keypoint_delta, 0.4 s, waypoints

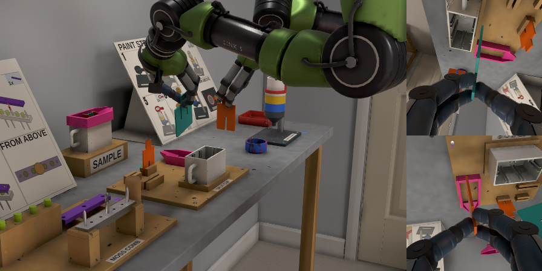R 57 259 1263, -49 86 14, -40 -8 -91, 0, tips 0 -7 144, 12 6 146, -12 6 146. L -40 237 1161, 30 76 57, -92 7 38, 0, tips 0 7 144, 12 -7 146, -12 -7 146. Camera 435, 0 26 96, 100 -1 0

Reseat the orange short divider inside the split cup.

R509500517500500501500501501t500527483i500476486m500477487 L549528530497521471503520464t500475485i500525485m500526484
